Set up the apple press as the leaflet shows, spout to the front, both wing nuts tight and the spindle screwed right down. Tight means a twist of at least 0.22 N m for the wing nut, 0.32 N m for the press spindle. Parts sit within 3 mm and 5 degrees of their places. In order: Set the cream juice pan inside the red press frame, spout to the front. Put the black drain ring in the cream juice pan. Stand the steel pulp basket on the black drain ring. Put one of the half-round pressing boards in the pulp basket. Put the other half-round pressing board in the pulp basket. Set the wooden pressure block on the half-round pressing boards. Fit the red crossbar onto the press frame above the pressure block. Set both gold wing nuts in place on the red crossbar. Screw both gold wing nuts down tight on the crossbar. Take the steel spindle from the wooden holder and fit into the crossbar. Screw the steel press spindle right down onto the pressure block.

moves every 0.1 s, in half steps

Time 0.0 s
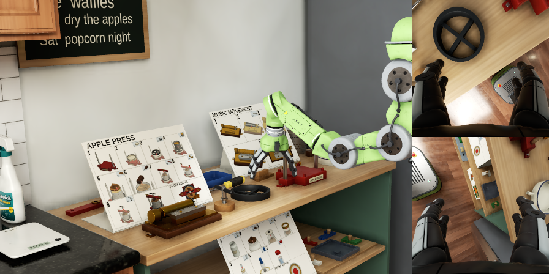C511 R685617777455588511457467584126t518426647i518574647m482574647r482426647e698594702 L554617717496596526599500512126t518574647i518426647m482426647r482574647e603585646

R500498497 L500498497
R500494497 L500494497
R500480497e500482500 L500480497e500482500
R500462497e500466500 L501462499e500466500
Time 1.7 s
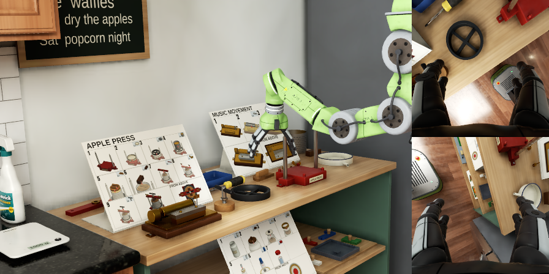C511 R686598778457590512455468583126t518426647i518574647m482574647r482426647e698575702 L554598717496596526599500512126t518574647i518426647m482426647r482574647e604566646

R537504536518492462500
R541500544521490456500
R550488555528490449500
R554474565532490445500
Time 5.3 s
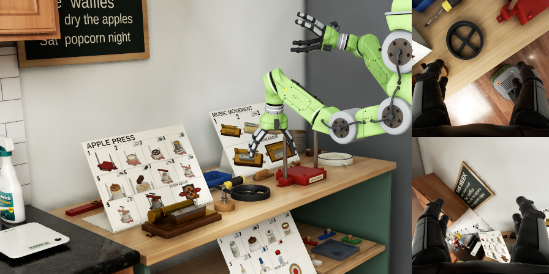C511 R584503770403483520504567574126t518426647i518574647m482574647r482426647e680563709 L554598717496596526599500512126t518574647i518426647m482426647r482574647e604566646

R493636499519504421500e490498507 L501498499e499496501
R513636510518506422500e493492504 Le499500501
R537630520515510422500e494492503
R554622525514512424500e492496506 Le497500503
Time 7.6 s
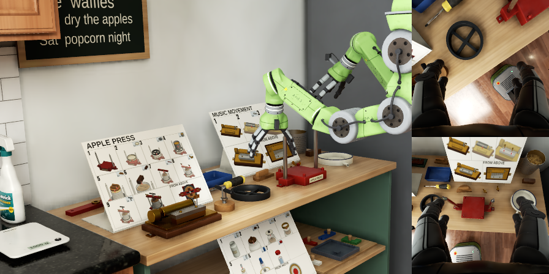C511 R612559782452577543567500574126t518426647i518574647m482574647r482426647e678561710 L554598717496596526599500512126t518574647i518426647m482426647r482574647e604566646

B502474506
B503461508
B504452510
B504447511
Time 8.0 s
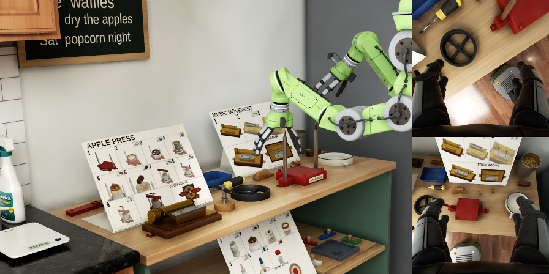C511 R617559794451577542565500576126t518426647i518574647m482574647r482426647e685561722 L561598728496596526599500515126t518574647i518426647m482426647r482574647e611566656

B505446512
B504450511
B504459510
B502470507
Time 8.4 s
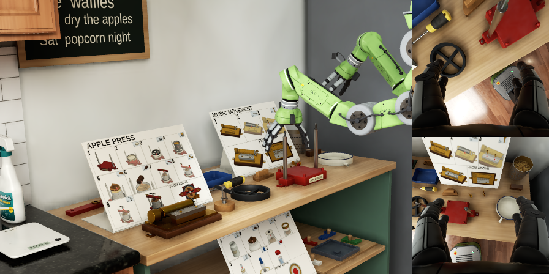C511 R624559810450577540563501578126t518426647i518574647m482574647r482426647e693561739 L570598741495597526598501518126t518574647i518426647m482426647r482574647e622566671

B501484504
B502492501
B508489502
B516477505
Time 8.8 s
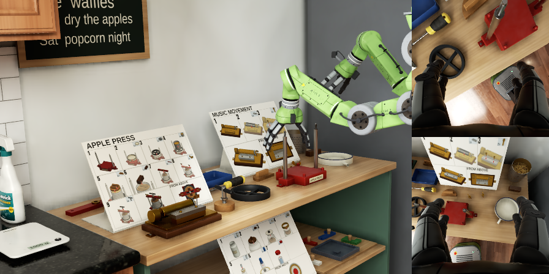C511 R623558811450576540562500578126t518426647i518574647m482574647r482426647e695561744 L570598743495596527598500519126t518574647i518426647m482426647r482574647e624566676

B524465507
B530456508
B535449510
B537446511
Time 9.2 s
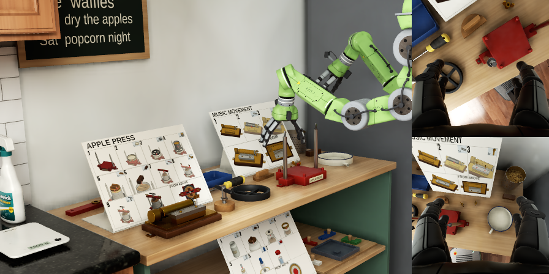C511 R621559831449577539561500580126t518426647i518574647m482574647r482426647e693561765 L569598761494596526598500521126t518574647i518426647m482426647r482574647e624566695

B536446511
R500494487503500500500 B533450510
B529457509
B524466507
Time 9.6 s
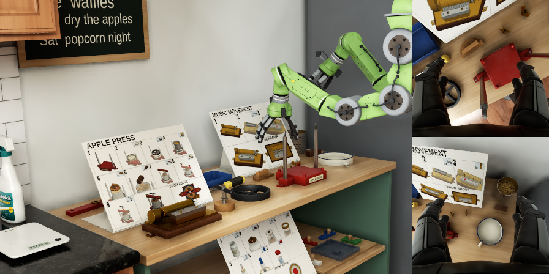C511 R616559856448577537558500581126t518426647i518574647m482574647r482426647e691562788 L566598784493596526597501524126t518574647i518426647m482426647r482574647e624566717

B516476505
B508488502
R503496490
hold
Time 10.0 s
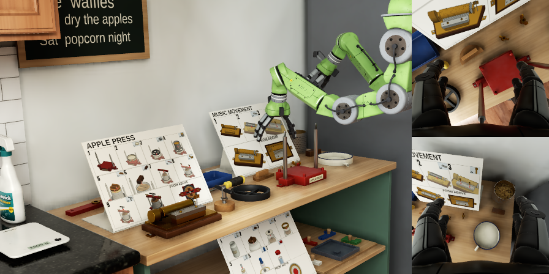C511 R615560862447577537558500582126t518426647i518574647m482574647r482426647e690562796 L565599789493597525597500524126t518574647i518426647m482426647r482574647e624566724

hold
hold
hold
hold
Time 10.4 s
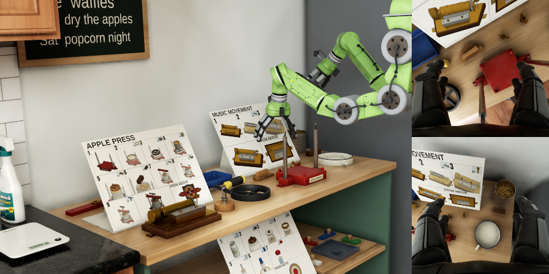C511 R615559860447576537558500582126t518426647i518574647m482574647r482426647e690562796 L565598788493596526597500524126t518574647i518426647m482426647r482574647e623566724

hold
hold
hold
hold
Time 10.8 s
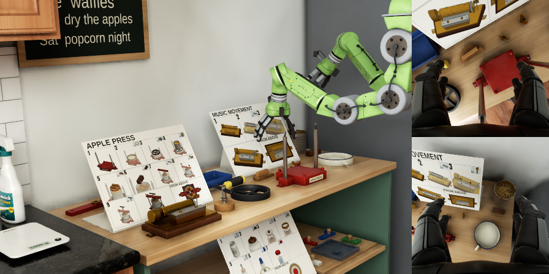C511 R615559860447576537558500582126t518426647i518574647m482574647r482426647e690562796 L566598788493596526597500524126t518574647i518426647m482426647r482574647e623566724

Rt500499500i500501500m500501500r500499500
Rt500493496i500507496m500507496r500493496
Rt500483490i500517491m500517491r500483491
Rt500477484i500524485m500524485r500476485
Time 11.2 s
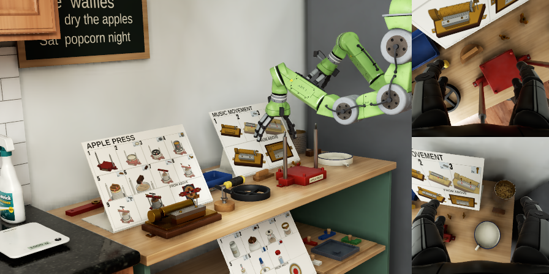C511 R615559860447576537558500582126t518415641i518584642m482584642r482416642e690562796 L565598788493596526597500524126t518574647i518426647m482426647r482574647e623566724

Rt500480484i500522485m500522485r500478485
Ri500514489m500514489r500486489
hold
hold
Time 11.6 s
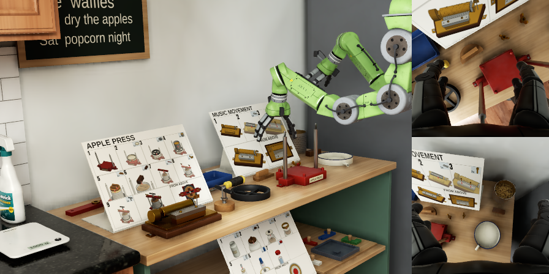C511 R615559860447576537558500582126t518399627i518601629m482601629r482399629e690562796 L566598788493596526597500524126t518574647i518426647m482426647r482574647e623566724

hold
R508518497498500497500t500505504i500495503m500495503r500505503
R516540495497498492500i500494504m500494504r500506504
R524560491493498488500t500505504i500494503m500494503r500506503
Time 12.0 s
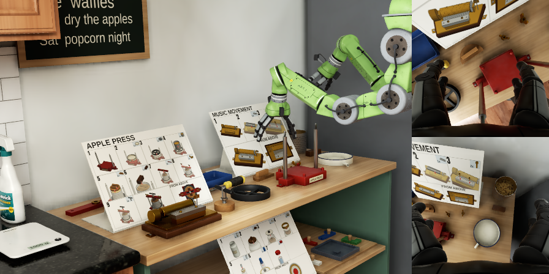C511 R616563860449578536557499582126t518403630i518597632m482597632r482403632e691563795 L565598788493596526597500524126t518574647i518426647m482426647r482574647e623566724

R528572490490498485500i500496503m500496503r500504503
R534588488486496476500t500509505i500486508m500486508r500514508
R537596489482496471500t500501501i500497502m500497502r500503502
R534598488481496469500t500506504i500489506m500489506r500511506
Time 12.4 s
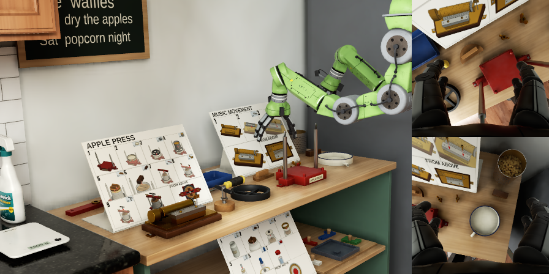C511 R624583858464590526555498584126t518408634i518588638m482588637r482412637e694565793 L566598788493596526597500524126t518574647i518426647m482426647r482574647e623566724

R533596490480494468500t500497499i500507496m500507496r500493496
R533594490480494468500e488504514
R535594490480494468500i500508495m500508495r500492495e487508516
R537594489481494469500e488510514
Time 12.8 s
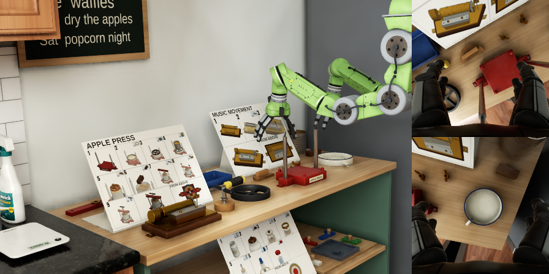C511 R631603856484598511551499586126t518406633i518594634m482594634r482406634e692566795 L565598788493596526597500524126t518574647i518426647m482426647r482574647e623566724

R534590488483494472500e490510513
R530580489485496478500e490514510
R524566491490498485500e495518507 Le497500502
R519550492495500491500
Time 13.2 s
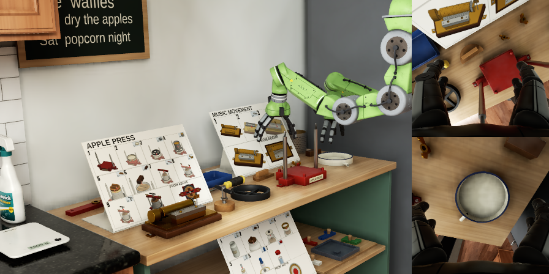C511 R637619854498600501548500588126t518406633i518594634m482594634r482406634e690569797 L565598788493596526597500524126t518574647i518426647m482426647r482574647e623566724

R517538492496500495500
R511520494498498497500
hold
hold
R502500499
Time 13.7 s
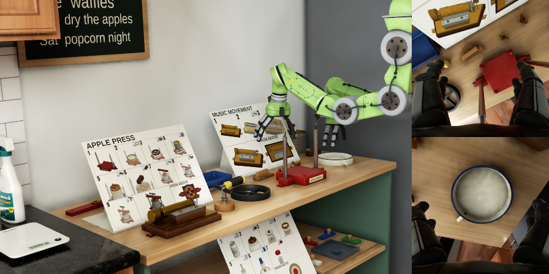C511 R639623853500600500548500588126t518406633i518594634m482594634r482406634e691570797 L566598788493596526597500524126t518574647i518426647m482426647r482574647e623566724

R502502499
R501516502
R502532503500502500500
R504542502
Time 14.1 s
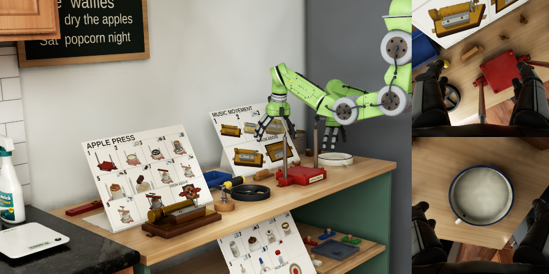C511 R639627854500600500548500588126t518406633i518594634m482594634r482406634e691571797 L565598788493596526597500524126t518574647i518426647m482426647r482574647e623566724

R504540502
R503534500
R502528499
R502524499
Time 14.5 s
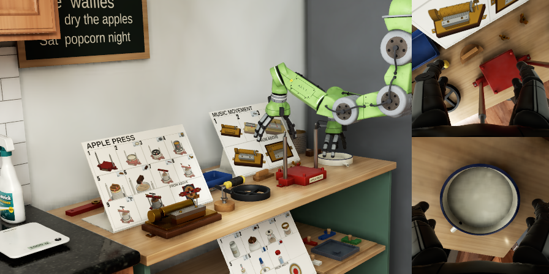C511 R639634854501600499548500587126t518406633i518594634m482594634r482406634e691574797 L565598788493596526597500524126t518574647i518426647m482426647r482574647e623566724

R502524499
R502520499
R500516497
hold
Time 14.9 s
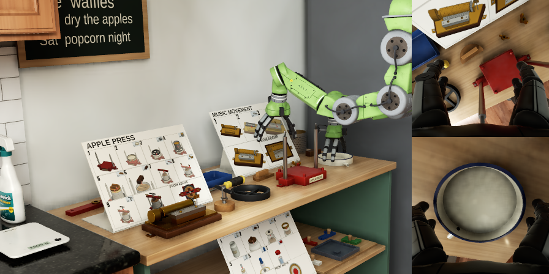C511 R639639854500600499548500587126t518406633i518594634m482594634r482406634e691576797 L565598788493596526597500524126t518574647i518426647m482426647r482574647e623566724

hold
hold
hold
Rt500506505i500495504m500495504r500505504
Rt500512509i500489508m500489508r500511508
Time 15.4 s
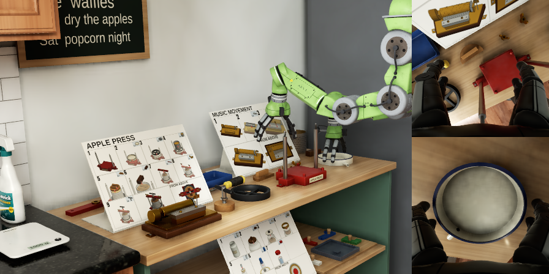C511 R639639854500600500548500588126t518409636i518592635m482592635r482408635e691576797 L565598788493596526597500524126t518574647i518426647m482426647r482574647e623566724

Rt500513509i500489507m500489507r500511507
Rt500512508i500491506m500491506r500509506
Rt500503502i500490506m500490506r500504502
Rt500504501i500489505m500489505r500511505
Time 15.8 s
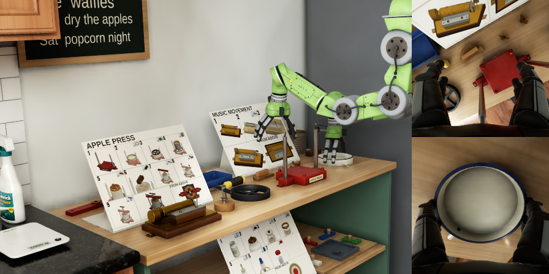C511 R639639854500600500548500588126t519417642i518584642m482584641r482416641e691576797 L565598788493596526597500524126t518574647i518426647m482426647r482574647e623566724

Rt500519506i500466510m500466510r500533510
Rt500535508i500445508m500444508r500557509
R500496497t500540508i500438506m500438506r500564507
R500488497i500440506m500439506r500564507
R500470497t499539508
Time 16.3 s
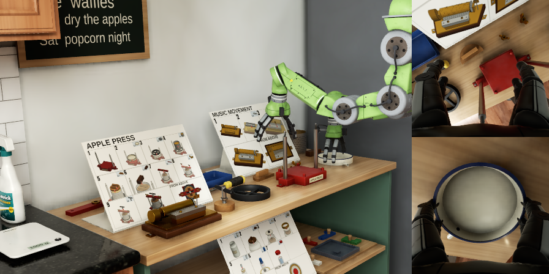C511 R639638854500600500548500588126t520419642i518580642m482580642r482418641e691575797 L565598788493596526597500524126t518574647i518426647m482426647r482574647e623566724

R502446499
R500426497
R498406497
R492394493500498500500
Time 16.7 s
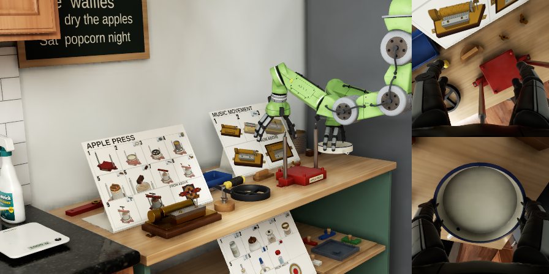C511 R639622854500600500548500588126t520419642i518580642m482580642r482418641e691570797 L566598788493596526597500524126t518574647i518426647m482426647r482574647e623566724

R483388488500496500500e485454510
R471392480500492500500e474454513
R456398474499488498500
R442412462499486498500t498540508i501442506m501441506r501563507
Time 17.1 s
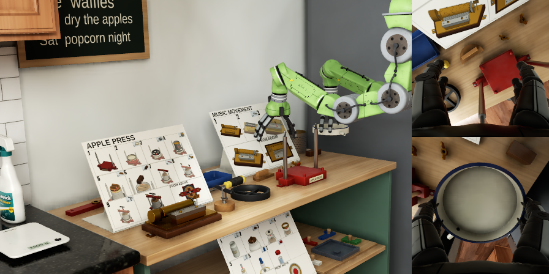C511 R632602850500600500543500590126t520419642i518580642m482580642r482418641e687561798 L566598788493596526597500524126t518574647i518426647m482426647r482574647e623565724

R430422453499484498500
R421436448500482500500
R414446443498482501500
R415456437498480501500
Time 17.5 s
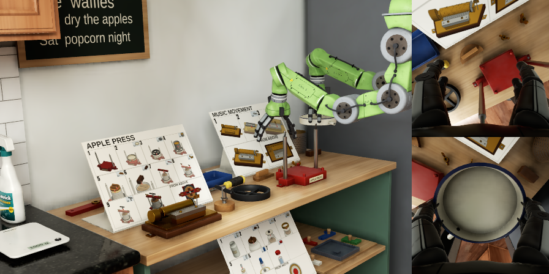C511 R615590839500600500531500595126t519419642i518580642m482580642r482418641e678551798 L565598788493596526597500524126t518574647i518426647m482426647r482574647e624565724

R418458435500480500500
R423458431500480500500e444472491
R426454426498480501500e446470487 Le497504502
R431456419498480501500t498541508i501443506m501441506r501564506
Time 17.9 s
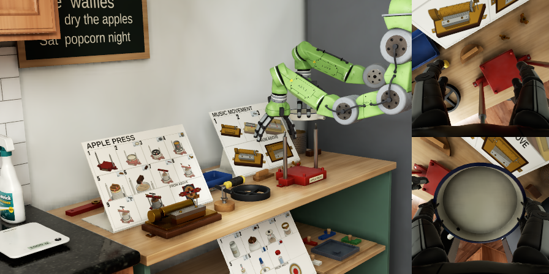C511 R599582825501600500517500599126t519419642i518580642m482580642r482418641e668544796 L565598788493596526597500524126t518574647i518426647m482426647r482574647e624566724

R437456414500482503500i501443506m501441506r501564506
R445458411500484503500i501443507m501441507r501563507
R449458407498484501500i501442507m501441507r501563507
R455470408500486500500i501442507m501441507r501563507
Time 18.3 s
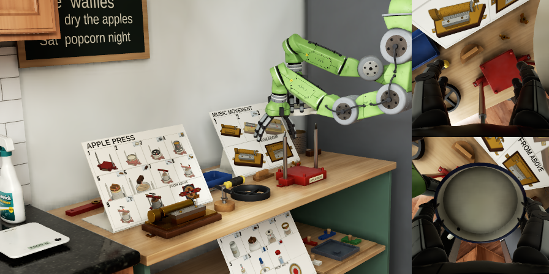C511 R589575809501600500507500600126t519420642i518580642m482581642r482419641e660536790 L565598788493596526597500524126t518574647i518426647m482426647r482574647e624566724

R458488411500488500500i501442507m501441507r501563507e464490467
R463516417497492502500t500537507i500437507m500437507r500562505
R471542431t500532505i500437509m500436510r500556504
R479558445t500527504i500437512m500437513r500551503 Lt500504498
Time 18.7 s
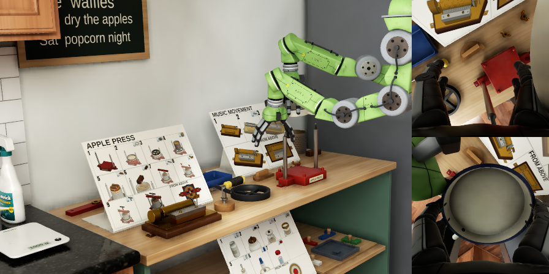C511 R582575799500600503501497600126t518431646i518591635m482593634r482430645e656535786 L563602784498595531597495522126t518570649i518426647m482426647r482574647e622568721

R505492503500500500500i500437514m500437515r500549504 L504496502498500501500t500506497
Ri500436515 Lt500507497
Ri500441513m500439514r500550504 L503498498
Rt500530505i500446511m500444513 Lt500500501
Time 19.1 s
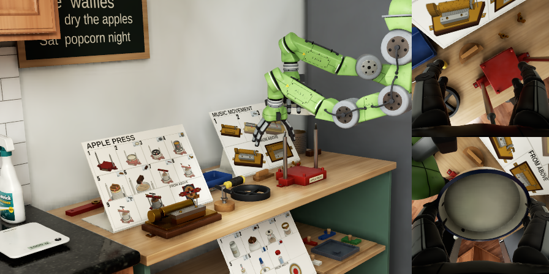C511 R583573799501600502501498600126t519426645i518585639m482588638r482424644e656534786 L564601784499595532597494522126t518576646i518426647m482426647r482574647e622568720

Ri500447511m500445512r500555505 Lt500498501
R504498502502500499500t500528505i500451511m500448512r500552505 L496500498
Ri500453512m500450513r500551506 L487500493
Rt499527505i500454511m500452512r500550506 L474498487
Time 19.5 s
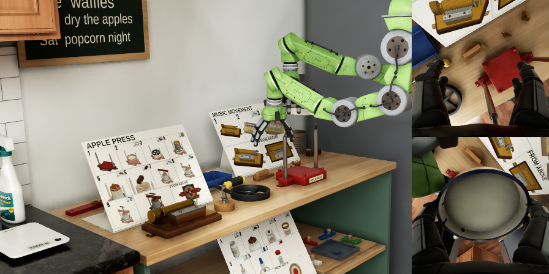C511 R583573800501600503501497600126t519426645i518585639m482588638r482424644e655534786 L561601784497596529597496523126t518574647i518426647m482426647r482574647e622567721

Ri500455511m500453512 L465498485
L455498482
Ri500457511m500455512 L447498478
L440492473501498502500
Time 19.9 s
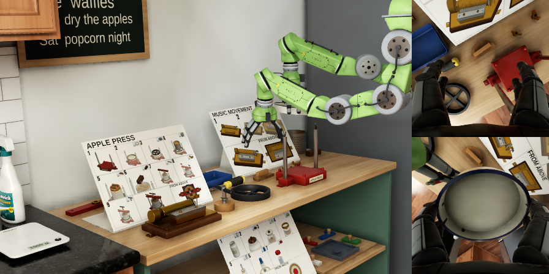C511 R583573800501600503501497600126t519426645i518585639m482588638r482424644e656534786 L551601780498596529597495523126t518574647i518426647m482426647r482574647e616565721

Ri500458511 L441482468502496503500
Rm500456513r500551506 L447466463504488505500
L458450457506478508500
Rt500528506i500459512m500457513 L467434449509468511500
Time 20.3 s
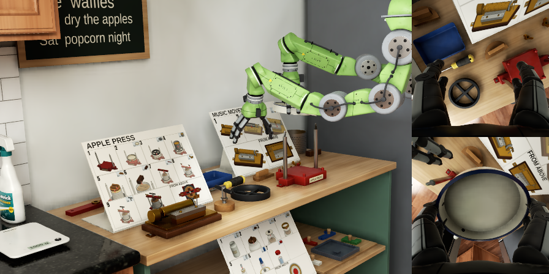C511 R583574800501600503501497600126t519427645i518585639m482588638r482424644e656534786 L541595773493595532595497531126t518574647i518426647m482426647r482574647e610561719

L477426442512458516500
Ri500460512m500458513r500552506 L486420434515448519500e527514466
R504496499 L497424428516444518500e537520466
Rt499533505i500454511m500452513r500561503 L507426425516444518500e541518468
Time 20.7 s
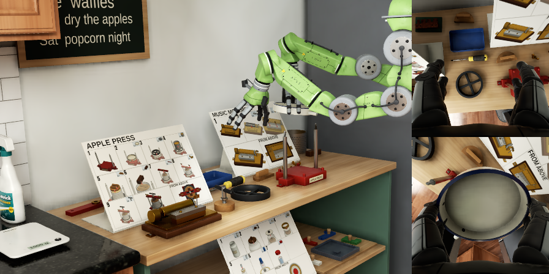C511 R583573799501600503501497600126t519427645i518586639m482589638r482424644e656534786 L537578758467588535576503565126t518574647i518426647m482426647r482574647e616564712

Rt499536505i500449512m500448513r500566502 L513428423516444518500e545514470
Rt499537505i500448511m500447513r500567501 L518432427514450514500e539512475
Rr500566501 L517440435510460513500e528504480
L515452448507470509500e519500485
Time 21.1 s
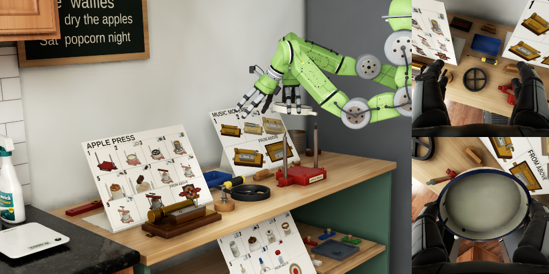C511 R583573799501600503501497600126t519428645i518586639m482589637r482425644e655534786 L539565744448580529551502586126t518574647i518426647m482426647r482574647e625566706

Rt499537504i500449511 L512460457505478506500e511496488
L508472468502486503500e502496493
Rt499535505i500451512m500450513r500565502 L505484483
Rt499533505i500455512m500453513r500562503
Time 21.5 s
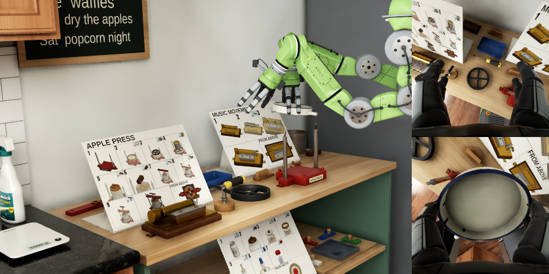C511 R583573799501600503501497600126t519428646i518587638m482589637r482425644e655534786 L540560738444578526544501590126t518574647i518426647m482426647r482574647e626566704

Rt499531505i500457512m500456513r500560503
Ri500459512m500457513r500558503
Ri500459512m500458513
Ri500459512 L506498501
L507498499
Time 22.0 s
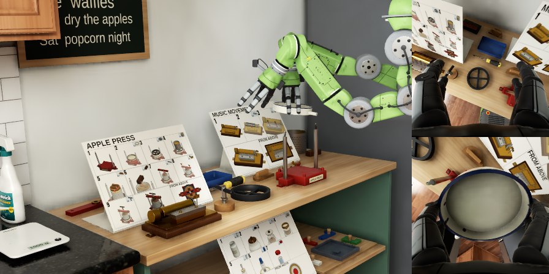C511 R583573799501600503501497600126t519429646i518588638m482591636r482426645e655534786 L540560738444579526544501590126t518574647i518426647m482426647r482574647e626566704

L507496499
Ri500458513m500456514r500559503
hold
hold
R511502481500502500500
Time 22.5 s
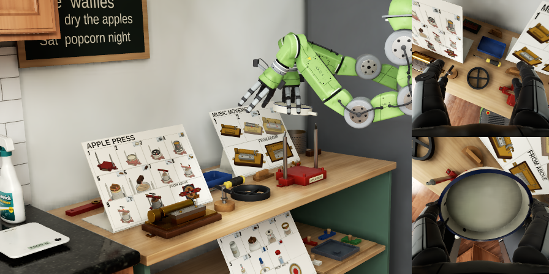C511 R583573799501600503501497600126t519429646i518588637m482591636r482427645e655534786 L540560738444579526544501590126t518574647i518426647m482426647r482574647e627565704

R517508461500502497500
R522526444499504493500
R521544443498506488500t500531504r500560502 L504498499
R519572449499510486500e496534482 Le498498501
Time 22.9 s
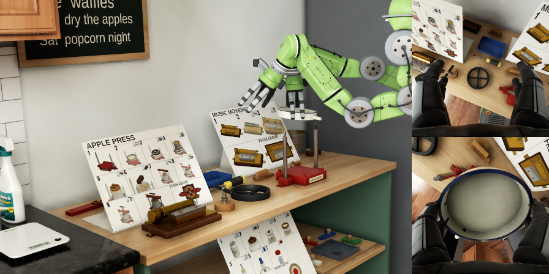C511 R587579790506600503504497600126t519429646i518588637m482591636r482427645e658535782 L541560738444579526544501590126t518574647i518426647m482426647r482574647e627565704

R516592462499510486500
R511608476497508487500
R506610488497506490500t499531504i500458513m500457514
R505608496
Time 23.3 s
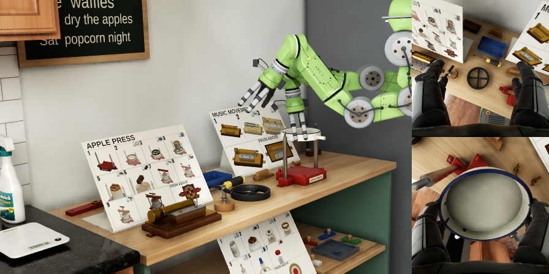C511 R588600784516599501510497599126t519430646i518588637m482591636r482427645e656546780 L540560738444579526544501590126t518574647i518426647m482426647r482574647e627565704

R504600499
R504586499501500502500
R504570499
R503552500t499531504r501561501
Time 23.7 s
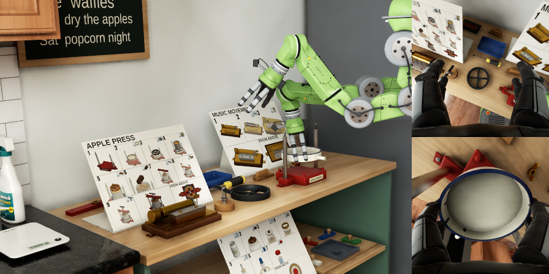C511 R589619784517599501511497599126t519430646i518589637m482591636r482427645e656555780 L540560738444579526544502590126t518574647i518426647m482426647r482574647e627565704

R501540502
R501522502
hold
hold
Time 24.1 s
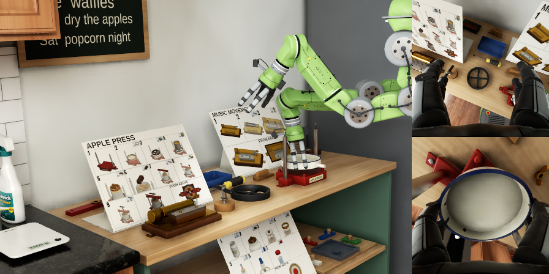C511 R588625784516599501510497599126t519430646i518589637m482591636r482427645e656558780 L540560738444579526544501590126t518574647i518426647m482426647r482574647e627565704

hold
Rt499532504i501459513m501457514r501562501
R504496502
R505496503
